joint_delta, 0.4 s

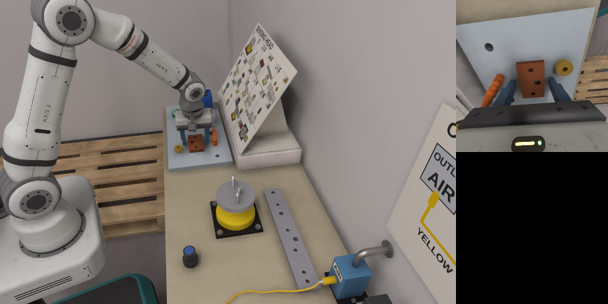R joints -15 23 114 14 38 -70, 525 158 20, 5 16 -99, -96 28 0, 66. Torso joints 433. Camera 267 -688 673, 32 71 -63, 91 -42 -2

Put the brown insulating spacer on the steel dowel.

R499503501501496499474
